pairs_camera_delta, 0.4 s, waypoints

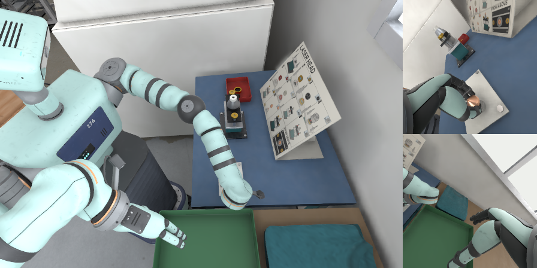R -83 197 426, 11 57 82, 91 28 -31, 81, tips 13 -10 103, 18 89 104, 3 90 105. L 122 188 790, 11 56 82, 11 81 -57, 21, tips 13 -22 104, 17 -56 105, 3 -56 105. Base. Camera 801, -11 -57 -82

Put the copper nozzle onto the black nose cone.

R: position x=-1 y=+0 z=+0 rotation rx=-0.1 ry=+0.0 rz=+0.0 | L: position x=-2 y=-73 z=-16 rotation rx=-4.4 ry=-20.8 rz=-29.9 grip=-14 thumb thumb_x=+2 thumb_y=-15 thumb_z=-5 index index_x=-1 index_y=+11 index_z=-3 middle middle_x=+0 middle_y=+5 middle_z=-2 | base forward=+0 left=+0 turn_left=+0.0
